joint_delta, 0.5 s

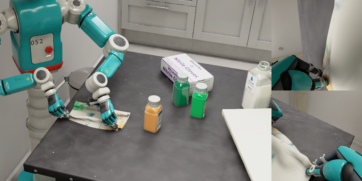R joints 33 28 -65 120 -8 -79 116, 342 -6 12, 32 53 -79, 86 -52 0, 0, tips 11 28 83, 10 38 84, 4 29 45, -6 27 40, -14 26 36. L joints 64 31 -77 85 15 -60 20, 470 117 13, 36 50 -79, -81 59 0, 0, tips 10 -26 83, 13 -35 83, 5 -29 44, -7 -28 40, -14 -26 36. Torso joints 296. Camera 1472 -399 888, -72 43 -54, 49 87 3

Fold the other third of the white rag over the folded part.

R530571558458592596467500t499512496i502489497m500500500r500500500l500500500 L542347504284520551458501t500488496i499509497m500500500r500500500l501500500
